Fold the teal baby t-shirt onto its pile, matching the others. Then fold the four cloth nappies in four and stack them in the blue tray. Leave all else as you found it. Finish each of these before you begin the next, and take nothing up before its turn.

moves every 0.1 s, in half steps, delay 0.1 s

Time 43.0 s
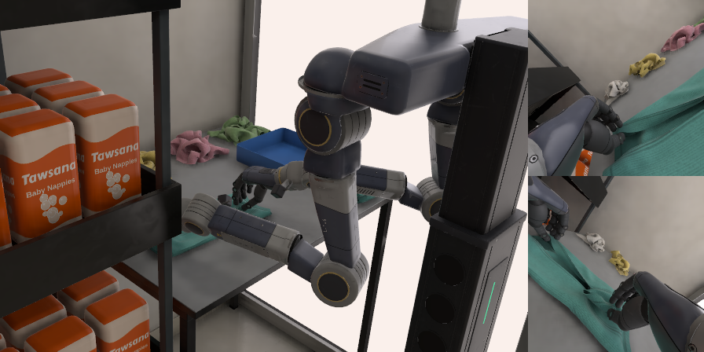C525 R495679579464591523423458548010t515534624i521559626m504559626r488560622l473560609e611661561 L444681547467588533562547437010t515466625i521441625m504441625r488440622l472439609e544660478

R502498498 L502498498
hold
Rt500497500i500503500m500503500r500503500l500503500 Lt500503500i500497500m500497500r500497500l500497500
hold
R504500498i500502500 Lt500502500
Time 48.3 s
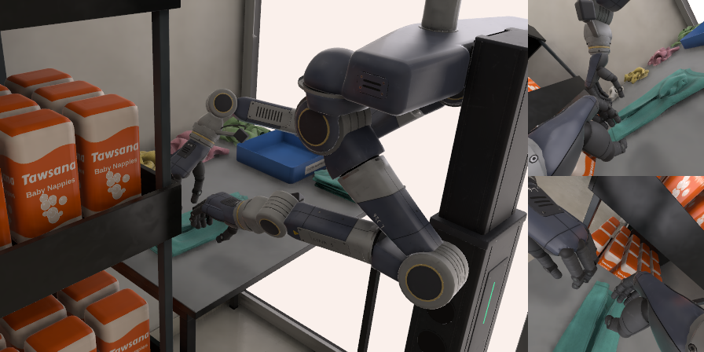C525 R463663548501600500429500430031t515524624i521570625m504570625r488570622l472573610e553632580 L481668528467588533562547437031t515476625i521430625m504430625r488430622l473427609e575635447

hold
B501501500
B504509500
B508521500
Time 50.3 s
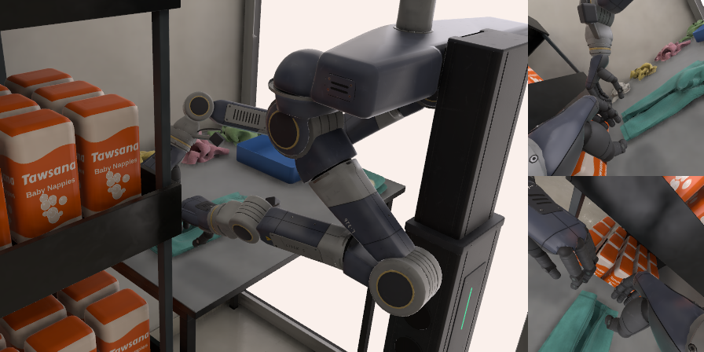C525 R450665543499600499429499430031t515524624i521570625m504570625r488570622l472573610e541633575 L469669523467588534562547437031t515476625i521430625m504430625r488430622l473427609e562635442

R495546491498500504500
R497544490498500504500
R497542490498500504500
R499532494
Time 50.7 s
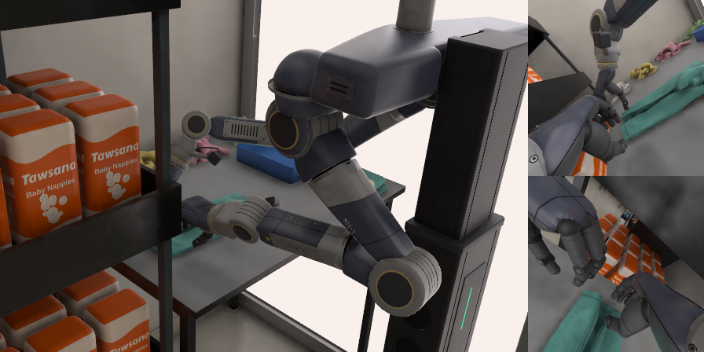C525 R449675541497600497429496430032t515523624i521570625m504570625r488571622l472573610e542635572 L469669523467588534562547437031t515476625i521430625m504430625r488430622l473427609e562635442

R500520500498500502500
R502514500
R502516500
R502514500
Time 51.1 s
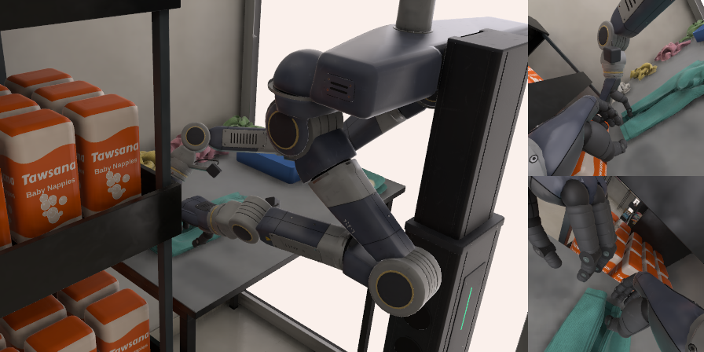C525 R448681540496600496429495430032t515523624i521570625m504570625r488571622l472573610e543637571 L469669523467588534562547437031t515476625i521430625m504430625r488430622l473427609e562635442

R502514500
R504514498
R504514498
R502508500
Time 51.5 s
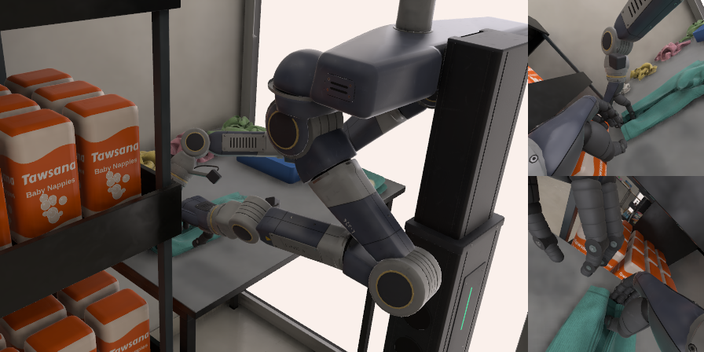C525 R448684540496600496429495430032t515523624i521570625m504570625r488571622l472573610e543637571 L469669523467588534562547437031t515476625i521430625m504430625r488430622l473427609e562635442

Rt501501500i500499500r500496500l500496500
Rt501508498i500496499m500498499r500493500l500493500
R504504502t501515497i500493498m500496499
R506504503t502520495i500490498m500495499
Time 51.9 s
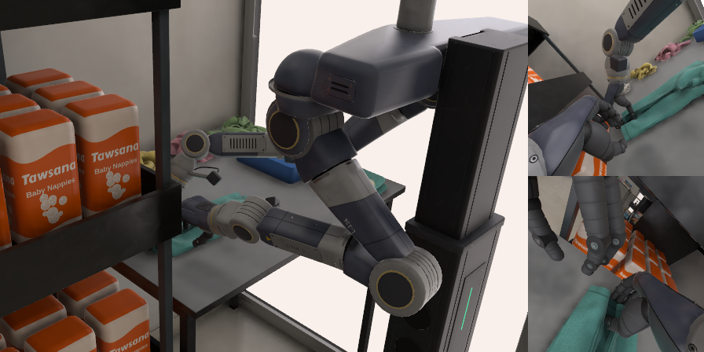C525 R448685540496600496429495430030t515525624i521569625m504569625r488568622l472569610e543637570 L469669523467588534562547437031t515476625i521430625m504430625r488430622l473427609e562635442

R506502503m500496499
R506500503t501510497i500494499m500496499r500498500l500498500
R506498503t500506498i500495499m500496499r500496500l500497500
R506498503m500496500l500496500
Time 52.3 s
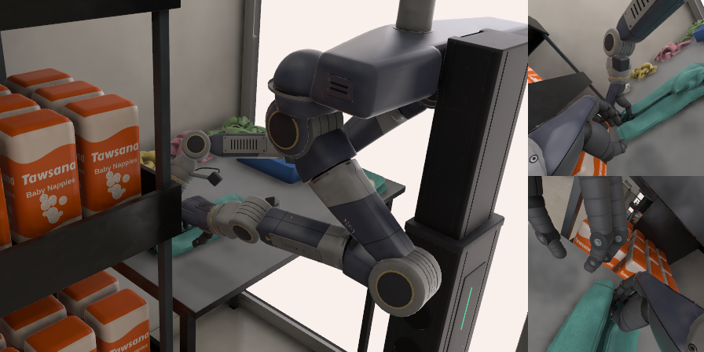C525 R449686540496600496429495430004t517543620i521559623m504564624r488564622l472566610e543638571 L469669523467588534562547437031t515476625i521430625m504430625r488430622l473427609e562635442

R506498503t500504499i500496499m500497500r500497500
Rt500505499i499495499m500497500r500497500l500497500
R504500502m500497500
R506500505t500506498i499494498r500497500l500498500
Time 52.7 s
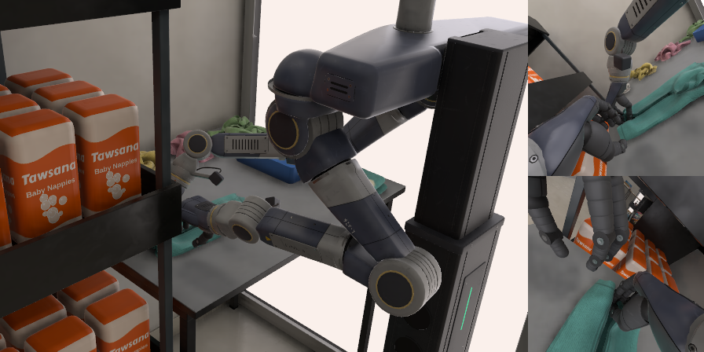C525 R449686541496600496429494430000t516544620i521558624m504560624r488560622l472561610e544638571 L469669523467588534562547437031t515476625i521430625m504430625r488430622l473427609e562635442

Rt501507498i500493498m500497499r500497500l500498500
R506500503m500497499l500498500
R506498503m500497499
R506500503t501507497i500492497m500497499r500499500l501498500
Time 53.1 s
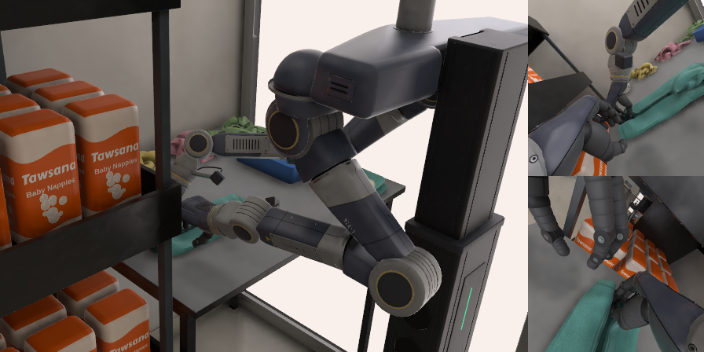C525 R450685541496600496429494430000t516545621i521558624m504558624r488556622l472559610e545639571 L469669523467588534562547437031t515476625i521430625m504430625r488430622l473427609e562635442

R506500503t501508497r500498500
hold
Ri499492498m500497500
Ri499491498l500499500
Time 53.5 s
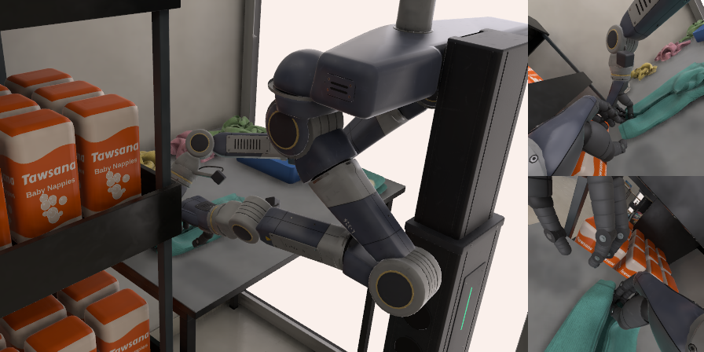C525 R450685542496600496429494430000t517545621i521558624m504557623r488555622l473557610e545639572 L469669523467588534562547437031t515476625i521430625m504430625r488430622l473427609e562635442

hold
Rt501509497i500491497m500497499r500499500l500498500
Ri500491497m500497499r500498500
Rm500497499
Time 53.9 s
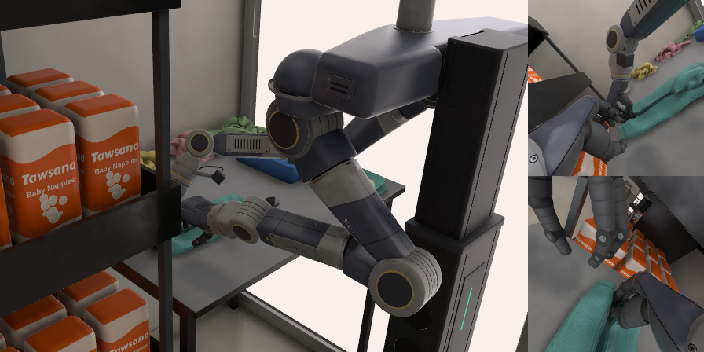C525 R451685542496600496429495430000t517547620i521555624m504556624r488554622l473556610e545639572 L469669523467588534562547437031t515476625i521430625m504430625r488430622l473427609e562635442

Rt501508497i499492497m500497499l500499500
Rm500497499r500499500l500499500
R504488502t501509496m500497499
R506474505l500499500
R508466505498500502500r500499500
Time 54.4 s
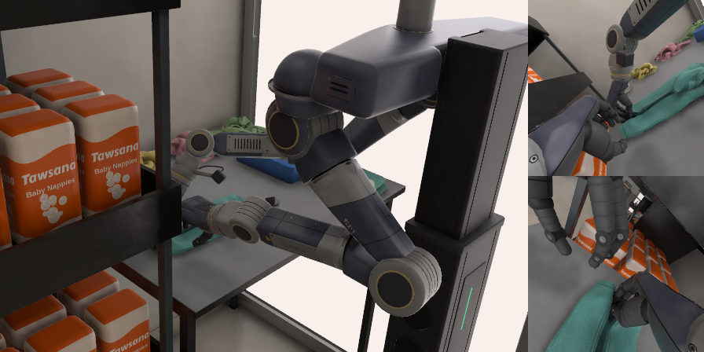C525 R451685542496600496429495430000t516548621i521555625m504555624r488552622l473554610e545639572 L469669523467588534562547437031t515476625i521430625m504430625r488430622l473427609e562635442

R509466507
R511464509498500504500
R515460512498500504500
R517458514498500504500
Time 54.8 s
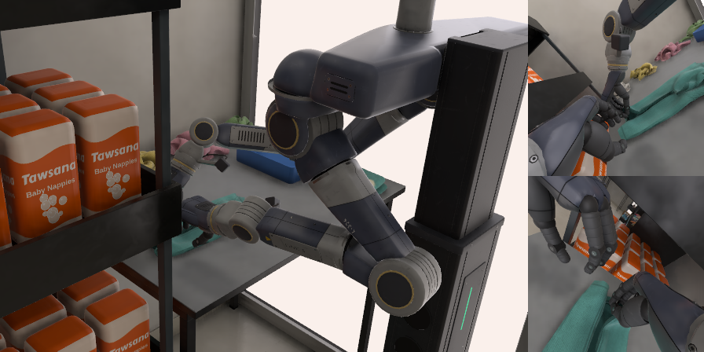C525 R452677544495600495429492430000t515548621i521555625m504554624r488551622l473553610e547640574 L469669523467588534562547437031t515476625i521430625m504430625r488430622l473427609e562635442

R517460516498500504500
R513474509
R508488503
hold
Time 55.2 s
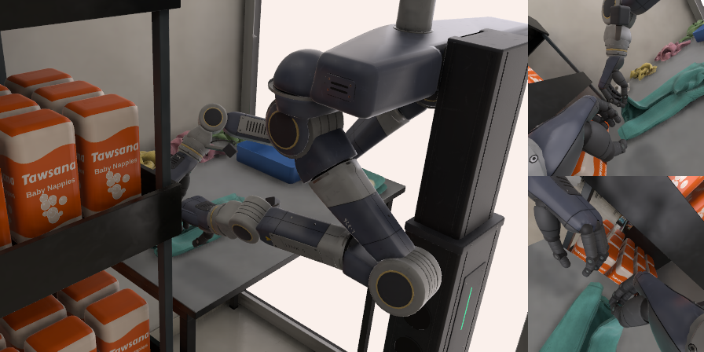C525 R455670546492599493429490430000t515548621i521555625m504554624r488551622l473553610e549641576 L469669523467588534562547437031t515476625i521430625m504430625r488430622l473427609e562635442

hold
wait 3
R500500498
hold
hold
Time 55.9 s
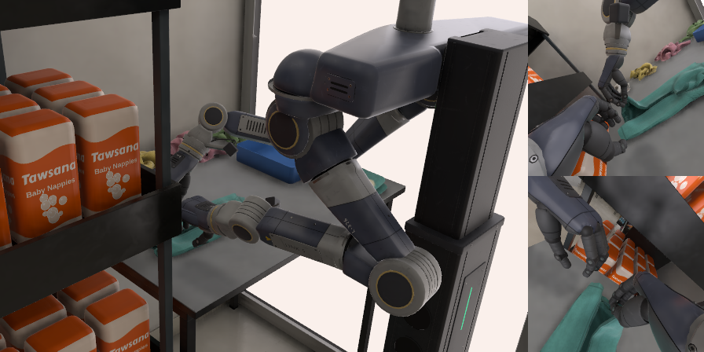C525 R455670546492599493429490430000t515548621i521555625m504554624r488551622l473553610e549641576 L469669523467588534562547437031t515476625i521430625m504430625r488430622l473427609e562635442

hold
R493510491502500498500
R483522484505500494500
R480528480507500493500
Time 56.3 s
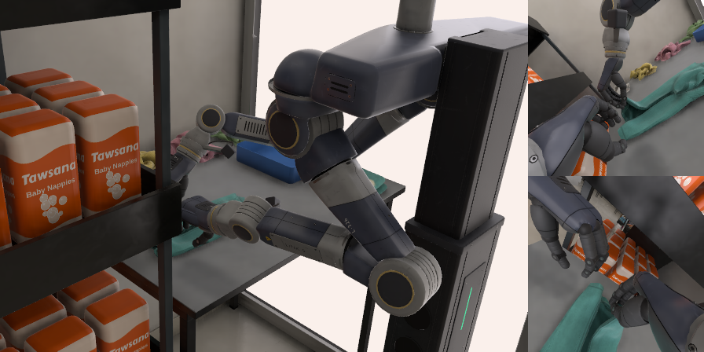C525 R453671545494600494429491430000t515548621i521555625m504554624r488551622l473553610e548640575 L469669523467588534562547437031t515476625i521430625m504430625r488430622l473427609e562635442

R480526480507500493500
R482524482509500491500
R483524484511500491500
R483526484513500489500
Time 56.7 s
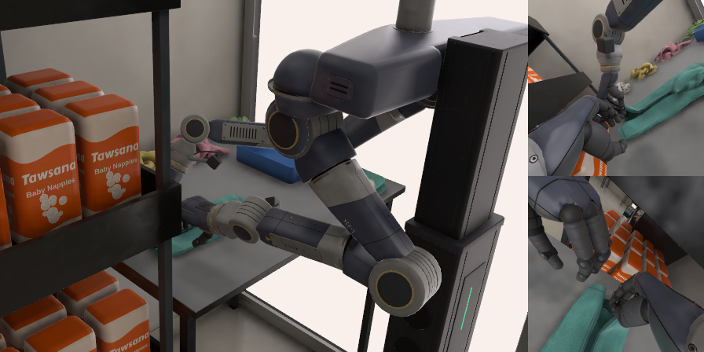C525 R449677541501600500429501429000t515548621i521555625m504554624r488551622l473553610e541635572 L469669523467588534562547437031t515476625i521430625m504430625r488430622l473427609e562635442

R485524486511500489500
R491512491507500493500t501504499i500493498m500498500r500501500l500501500
Rt500494502i500500499m500502501r500506500l500505500
Rt500487503i500504500m500505501r500508499l500508500
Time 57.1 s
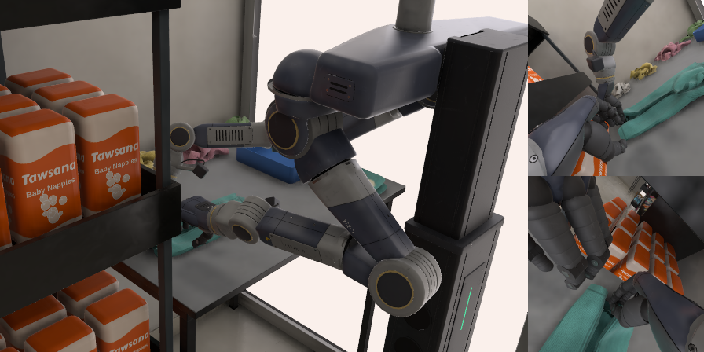C525 R446682539508599507430511430000t515547621i521555625m504554624r488552622l473554610e535628567 L469669523467588534562547437031t515476625i521430625m504430625r488430622l473427609e562635442

R504500500t500486504m500506501r500507500
Ri500503501r500504500l500504500
Rt500494501i500504501m500504500r500504500l500504500
hold
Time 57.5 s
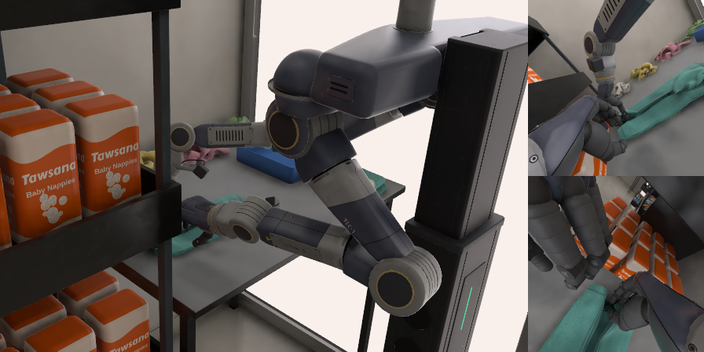C525 R446682539508599507430511430011t515534625i521559625m504560625r488560622l472561610e535628567 L469669523467588534562547437031t515476625i521430625m504430625r488430622l473427609e562635442

hold
hold
Rt500497500i500503500m500503500r500503500l500503500
R502498500
Rm500502500
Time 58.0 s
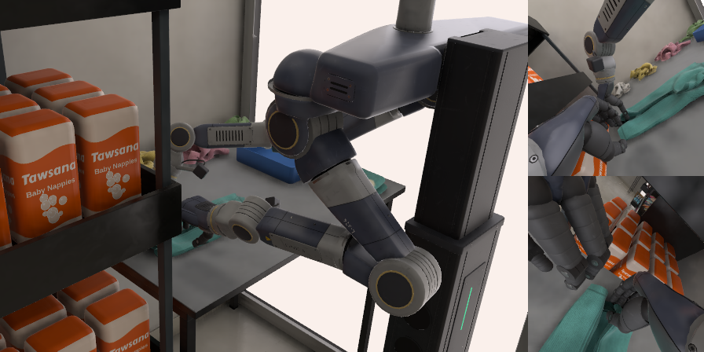C525 R446682539508599507430511430017t515531625i521563626m504563625r488563621l472565610e535628567 L469669523467588534562547437031t515476625i521430625m504430625r488430622l473427609e562635442

hold
Rt500497500i500503500m500502500r500503500l500503500
R502498498
Ri500502500
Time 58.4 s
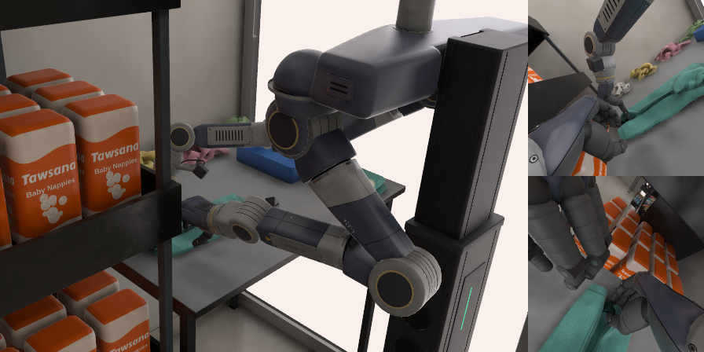C525 R446682539508599507430511430024t515528625i521566626m504566625r488566621l472568610e535628567 L469669523467588534562547437031t515476625i521430625m504430625r488430622l473427609e562635442

hold
Rt500497500i500502500m500503500r500503500l500503500
hold
Ri500502500
hold
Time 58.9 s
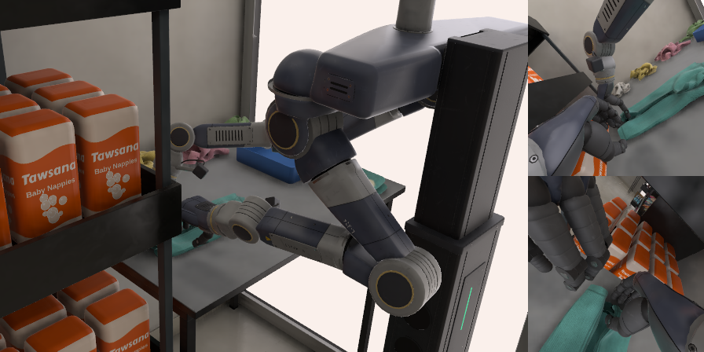C525 R446682539508599507430511430031t515524624i521569626m504569625r488570621l472572610e535628567 L469669523467588534562547437031t515476625i521430625m504430625r488430622l473427609e562635442

R502496500
R496486500500500502500
R492476497498500504500
R490472497496500504500
R490470501496502504500
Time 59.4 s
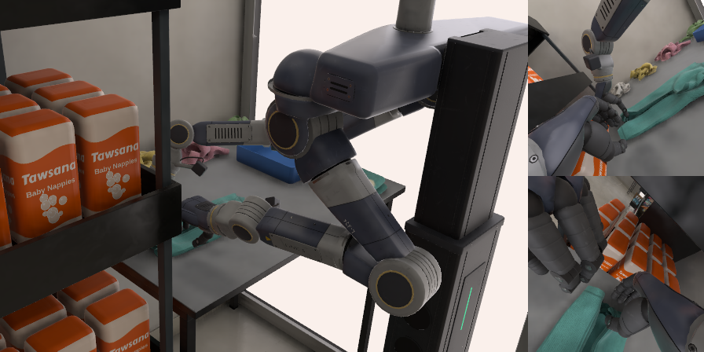C525 R445679539506600506430509430031t515524624i521570626m504570625r488571621l472572610e534627567 L469669523467588534562547437031t515476625i521430625m504430625r488430622l473427609e562635442

R490462519495506506500
R490456541495508508500
R489454551495510508500
R489456547495510506500
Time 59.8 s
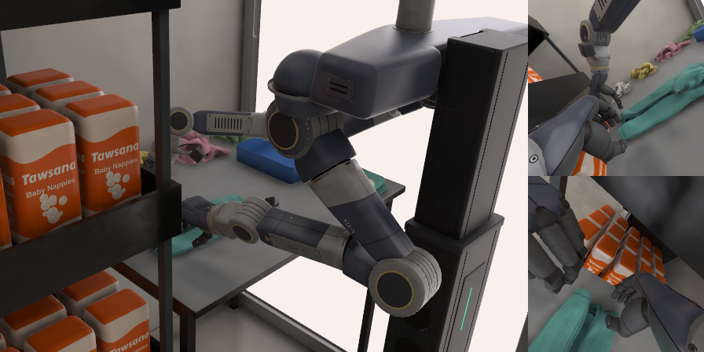C525 R442672543503600503427504432031t515524624i521570626m504570625r488571621l472572610e534626570 L469669523467588534562547437031t515476625i521430625m504430625r488430622l473427609e562635442

R493472527496508504500
hold
hold
hold
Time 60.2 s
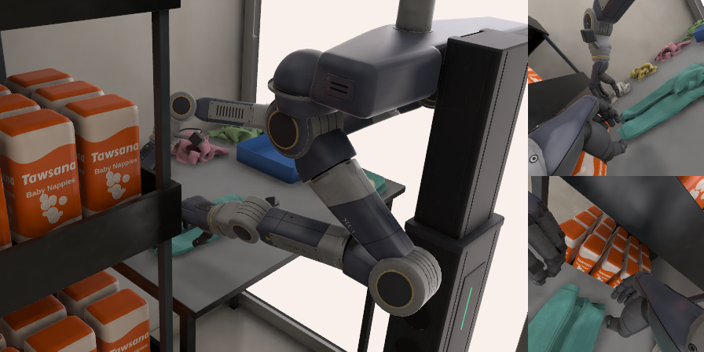C525 R440666549500600499423500436031t515524624i521570626m504570625r488571621l472572610e534625573 L469669523467588534562547437031t515476625i521430625m504430625r488430622l473427609e562635441

R502506500t500499500i500501500m500501500r500501500l500501500 L493504507493498493500t500499500
R500514500500502500500i500502500m500502500l500502500 L483510514487494485500m500501500l500501500
R498518500r500501500 L474510518484492482500
R498518498500502502500t500498500r500501500 L474510516484492482500t500498500i500501500r500501500
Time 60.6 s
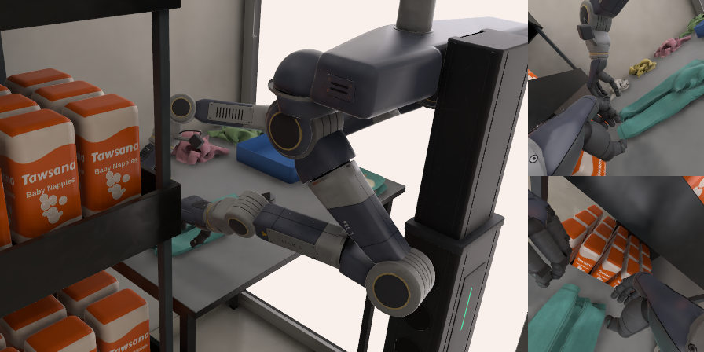C525 R440667549500600500423500437033t515523624i521571626m504571625r488571621l472573610e534625572 L467670525471591529566541437031t515476625i521430625m504430625r488430622l473428609e562641449

R498516498500504502500r500501500 L477510514484492482500t500499500
R500516498i500501500m500501500r500502500l500501500 L477510514484494482500t500499500l500501500
R500516498500502502500 L477510514484494482500m500501500
R498516498500502502500t500498500i500502500m500502500l500502500 L476512516484492482500t500498500i500501500r500501500l500501500
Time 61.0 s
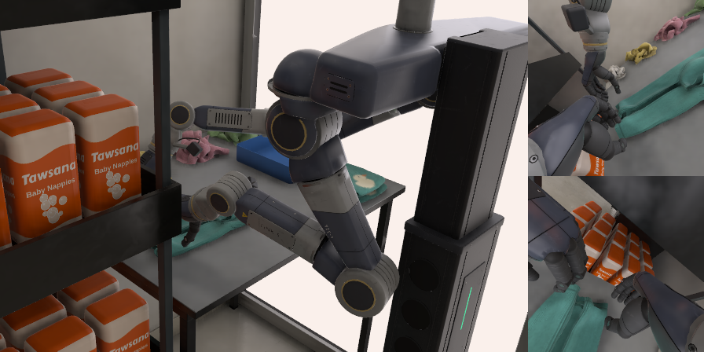C525 R439672549500600499421499438035t515522624i521572626m504572625r488573622l472574610e534626571 L461673527483597516574523437028t515475625i521431625m504431625r488431622l473429609e551653462

R498518498500504502500r500501500 L476512516484492482500t500499500
R498516498 L479510514485494484500
R502518498 L489514509491496491500t500501500
R502518500 L500518502
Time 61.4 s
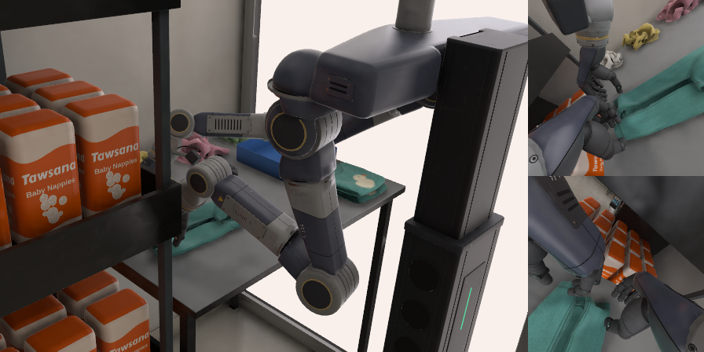C525 R438676548499600499420498440039t514520624i521574626m504574625r488574622l472576610e534627570 L456676530496600504579506439026t515473625i521432625m504432625r488432622l472429609e536659471

R504520500 L504520498
R504520500 L502520500
R504522500 L502522500
R502520500 L502522500
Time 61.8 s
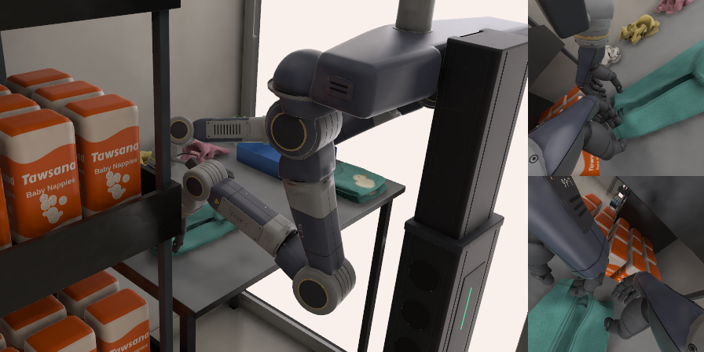C525 R438680548498600499420498440039t514520624i521574626m504574625r488574622l472576610e534627569 L456680530497600502580504440027t515474625i521432625m504432625r488432622l472429609e536659471

R502520498 L502522500
R502518498 L502520500
R502510500
R504506500t501500500 L504508498
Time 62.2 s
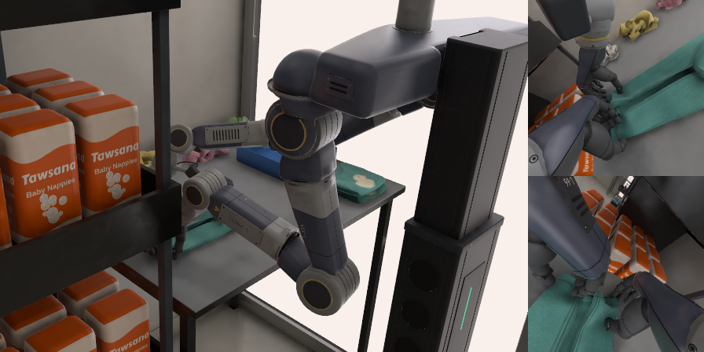C525 R437685548498600499420498440039t514520624i521574626m504574625r488574622l472576610e534627568 L455685531497600503580504440027t515474625i521433625m504433625r488432622l472429609e537659470

Rt501501500
hold
Rt501504500i500497500m500499500r500493500l500494500 Lt500496499i500501500m500501500r500506500l500506500
Rt501512498i500493498m501497499 Lt501488497i500505499m500502499
R506506503t502519496i499489498m501495499 Lt502481495i499509498m500504499
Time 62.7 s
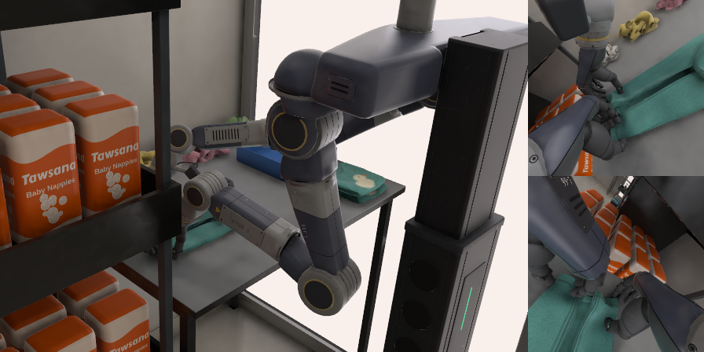C525 R437685548498600499420498440039t514520624i521573626m504574625r488573622l472575610e534627568 L455685531496600503580505440026t515474624i521433625m504433625r488433622l472431609e538658470

Rt502519496i499490498m500494499r500497500l500497500 Lt502483495m500504499
Rt501514496i500493498m500495499r500498500l500497500 Li500507498m500504499r500501500l500501500
Ri500495499m500495499r500496500l500495500 Li500506499m500503500r500502500l500503500
R504500500t500504500i500496500m500496500r500496500
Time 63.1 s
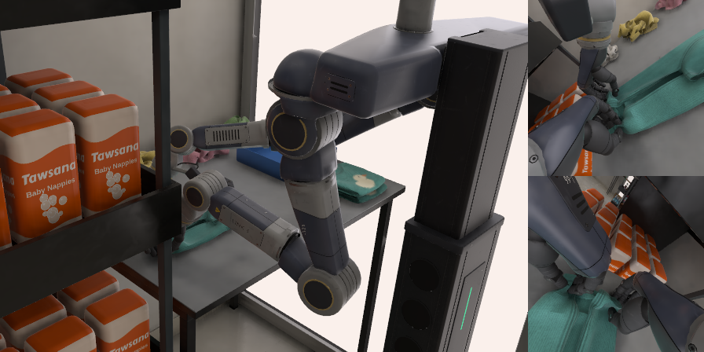C525 R438686548498600499420498440011t516539620i520562623m504567624r488566622l472569610e534627568 L455685531496600503580505440002t517456620i520439624m504438623r488438622l472435609e538659470

Rt500504500i500496500m500497500l501496500 Lt500496499i500505499m500502500r500502500
Rt500503500m500498500r500497500 Li500505499r500503500l500502500
R504500500t500500501i500497500m500498500r500496500l500496500 Lt500499500i500504499m500501500
Lt500495498i500506498m500502500l500502500
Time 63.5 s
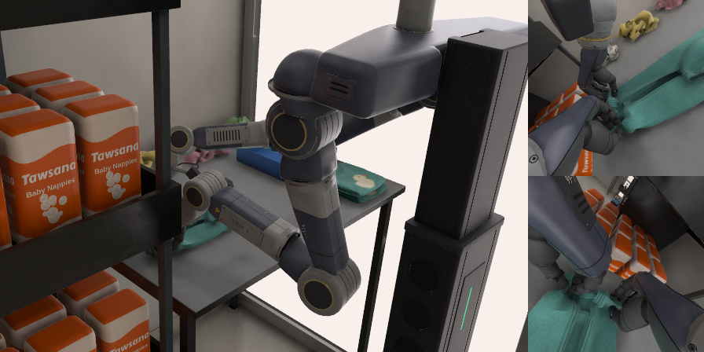C525 R438686548498600499420498440006t516541621i521560624m504563624r488562622l473564610e534628568 L455685531496600503580505440000t517455620i521440624m504440623r488440622l472438609e538658470

R504500502t500498501i500498500r500497500 Lr500501500
Rt500501500i500497499m500498500r500498500l500498500 Lt500494498i500506498m500502500
Rt500507498i500493498m500496500r500498500 Li499507498r500501500l500501500
R504502500t500509497m500496499 Lt500493498m500502500
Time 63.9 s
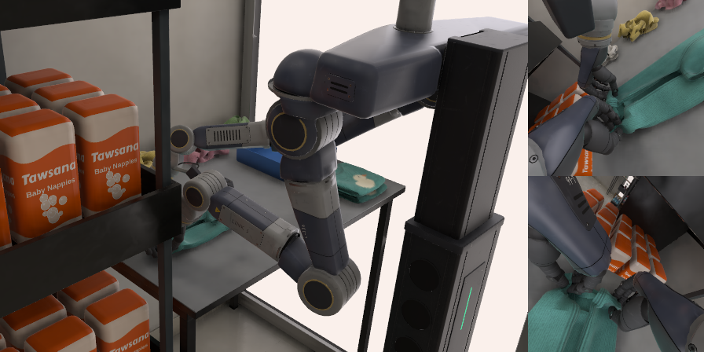C525 R438685549498600499420498440006t516540622i521560624m504562624r488558622l472561610e535628569 L455685531496600503580505440000t517455620i521441624m504441623r488442622l472440609e538658470

R506502501t501510497i499492498m500496499r500499500l500498500
Rt501510496i499491497m500496499r500498500 Li500508498r500501500l500501500
Lt501492497m500502499
Rt501510496i500490497m500496499l500499499 Lm500503499r500501500l500501500
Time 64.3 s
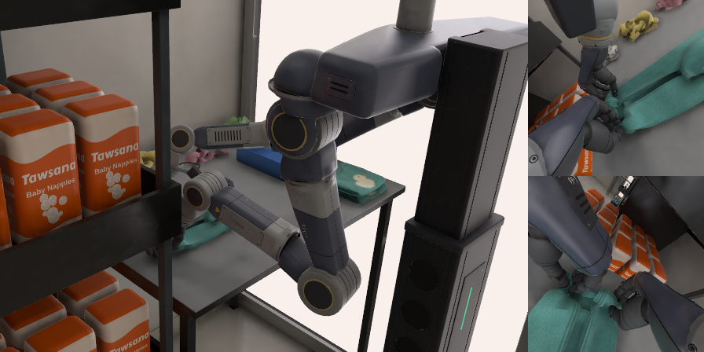C525 R438685549498600499420498440003t516542622i520559625m504560624r488556622l472558610e535628569 L455685531496600503580505440000t516455621i521441624m504442624r488443622l472441609e538658470

Li500509498r500501500l500501500
R504502502t501511496r500499500l500499500
R506502503m500495499 Lr500501500l500501500
Ri499490497l501499500 Lt500490497i499509497m500503500r500501500l500501500
Rr500499500 Lt500490496
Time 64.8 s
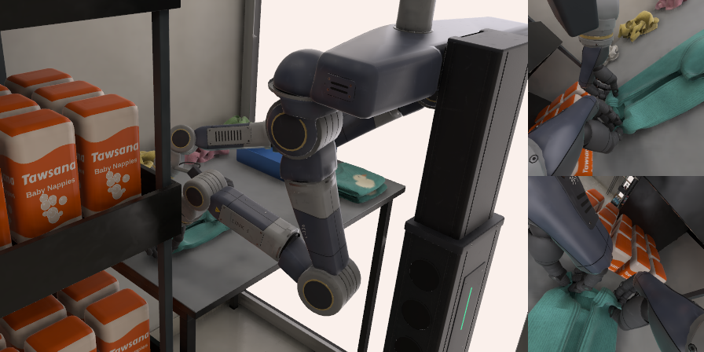C525 R439685549498600499420498440002t516542622i521559625m504559625r488555622l472557609e535629569 L455685530496600503580505440000t517456621i521442625m504443624r488445622l472443609e538659470

Rt501512495i499489496m501495498l500499500 Lr500501500l501501500
Rt501513495r500499500l500499500 Lt501489496i500510497m500504499r500502500l501502500
hold
Rl500499500 Ll500501500
Lt500488495i499511496m501504498r500501500l500501500
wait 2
R506486505498498500500 L506492501
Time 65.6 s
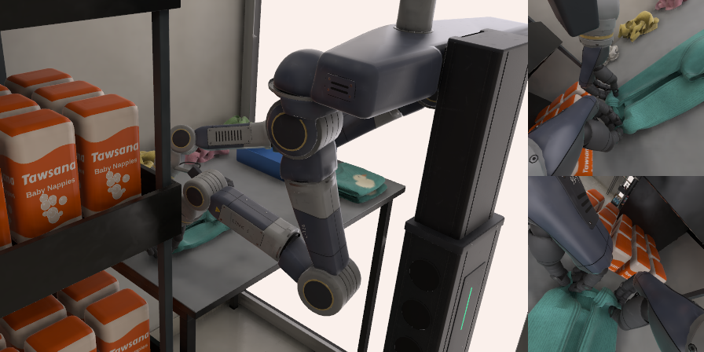C525 R439685549498600499420498440002t516541622i520558625m504558625r488553622l472555609e535629569 L455685530496600503580505440000t517455622i521441625m504444624r488447622l473446609e538659470

R507470507498496500500 L508474503498502498500
R505460509498496502500 L510462505
R507456507500496504500e504498520 L512458505500504500500
R511456509498496504500 L513458507500506500500
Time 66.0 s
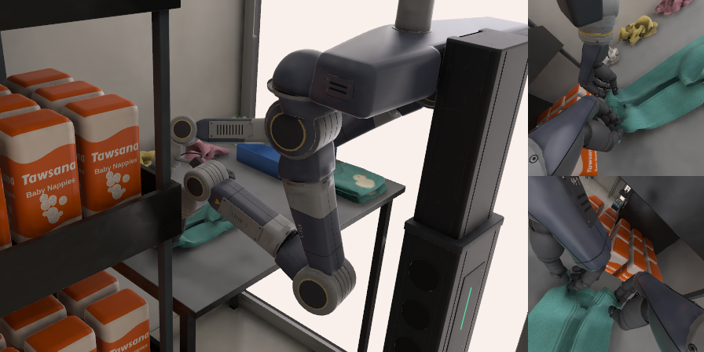C525 R439679550498600498422497438002t516541622i520558625m504558625r488553622l472555609e536629571 L457679531497600502579504439000t517455622i521441625m505445624r488447622l473446609e536659471

R515460514498496504500 L515458510500506500500
R515462514498496504500 L517460512500506500500
R515466512498496502500 L515462512500506500500
R511478509498496502500 L509476507
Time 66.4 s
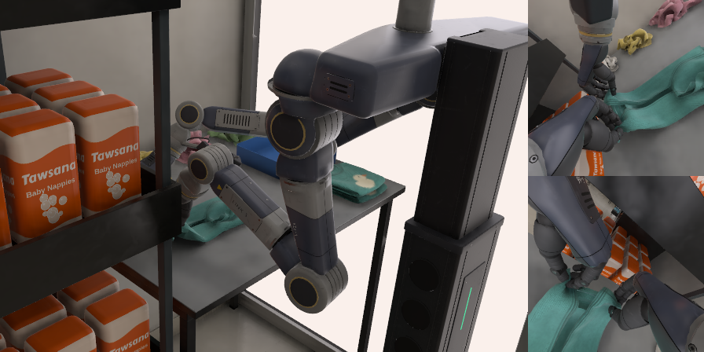C525 R442671553495600497424494436002t516541622i520558625m504558625r488553622l472555609e538630575 L460670533497600503576504435000t517455622i521441625m505445624r488447622l473446609e532660473

hold
R502498500
hold
hold
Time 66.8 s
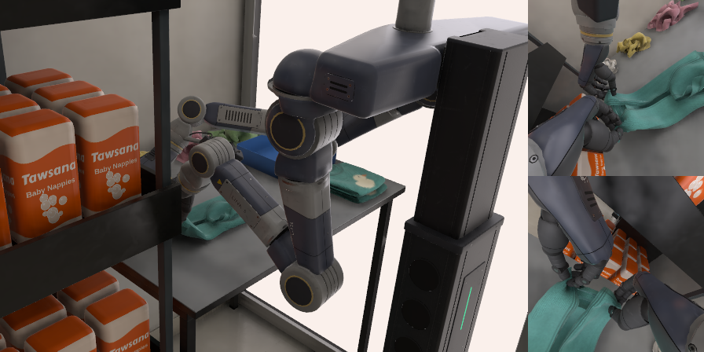C525 R442669554494600496425493434002t516541622i520558625m504558625r488553622l472555609e539630576 L460668534497600503576504435000t517455622i521441625m505445624r488447622l473446609e530660474

R513482511498500502500 L513482511500504500500
R522468522496498504500 L524464522500506500500
R525466529495496506500 L528460527500506502500
R527470529495496506500 L528464527498506500500
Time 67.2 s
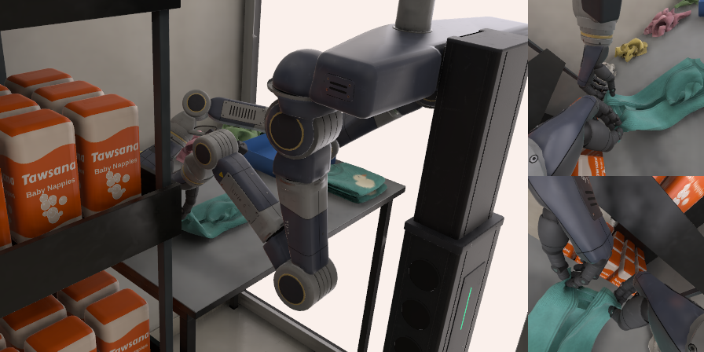C525 R445665557493600494426490434002t516541622i520558625m504558625r488553622l472555609e541632578 L463664537497600503574504432000t517455622i521441625m505445624r488447622l473446609e528661475

R528474527495496506500 L529470527500508500500
R527480529495496506500 L529476527500508500500
R531484531494496503500 L533480529500508500500
R533486533493496505500i500489496 L535482534500508500500
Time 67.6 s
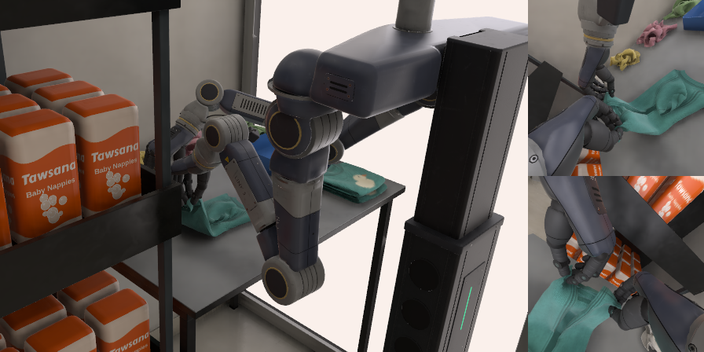C525 R450660563488599490428485432002t516542622i520558625m504558625r488553622l472555609e545635582 L469658543497600502570504428000t517455622i521441625m505445624r488447622l473446609e522661478

R533488533495496506500 L535486534500508500500
R533492533493496505500 L537490534500508500500
R533494533493498505500r500499500 L537492534500508500500m500503499
R533500533495500506500 L537496534500508498500
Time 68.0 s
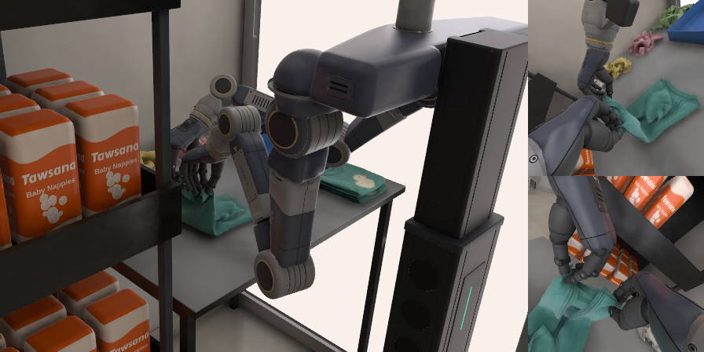C525 R457657571484598485431478431002t517542622i521558625m504558625r488553622l472555609e551638585 L476655551497600502565504424000t517455622i521441625m505445624r488447622l473446609e518661482

R533504533495500506500 L537502534500506500500
R535508534493500505500 L537506534500506500500
R535512534493498505500 L537510534502508500500
R533514531493498505500 L537514534502508500500
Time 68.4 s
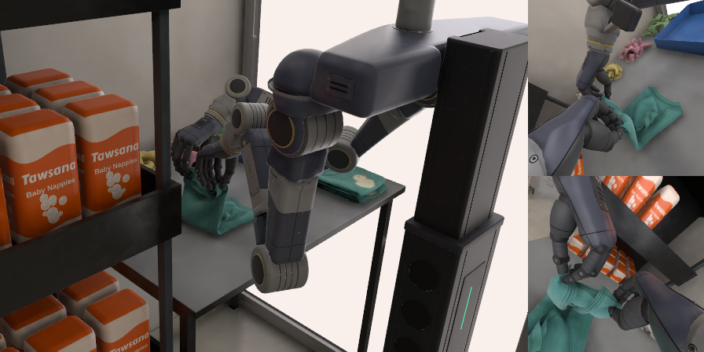C525 R464659578480596481432472432002t517542622i521558625m504558625r488553622l472555609e557642586 L484656559498600502561503421000t517455622i521441625m504445624r488447622l473446609e516661484

R531516529493500505500 L537518534500506500500
R531516529495500506500 L535518532500506500500
R529520527495500506500 L531520529
R526522525493500505500 L531524527502504500500
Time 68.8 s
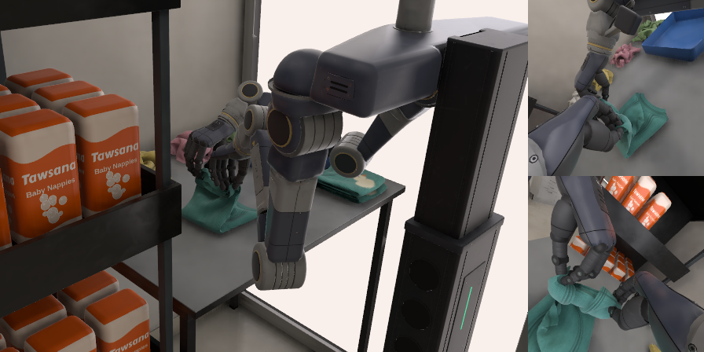C525 R470662585476594476433466433002t517542622i521559625m504558625r488553622l472555609e563645587 L491660566498600502558503418000t517455622i521441625m504445624r488447622l473446609e515661485

R524526524493500505500 L530528525502504500500
R524530522495500506500 L528534523500504500500
R522532520495500508500 L526538523
R522536520493500507500 L524542522500502500500
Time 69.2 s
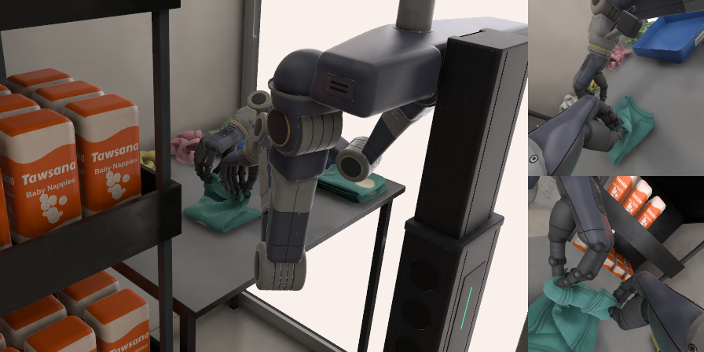C525 R475668590472592472435460435002t517542622i521558625m504558625r488553622l472555609e567648586 L497667572498600503555503417000t517455622i521441625m504445624r488447622l473446609e516661485

R520540518493500505500 L524548520
R517540516496500504500 L523548516502502500500
R511524509498500504500 L513528509
L506508503
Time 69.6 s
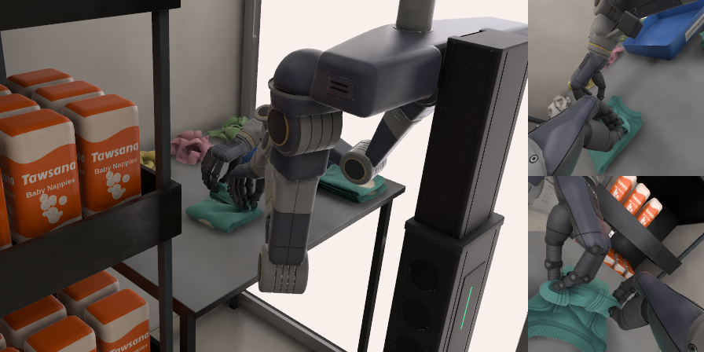C525 R478677594468589468437455437002t517542622i521558625m504558625r488553622l472555609e570649585 L502677577498600503554504416000t517455622i521441625m504445624r488447622l473446609e517661483

R500500498
hold
hold
hold
L500498498
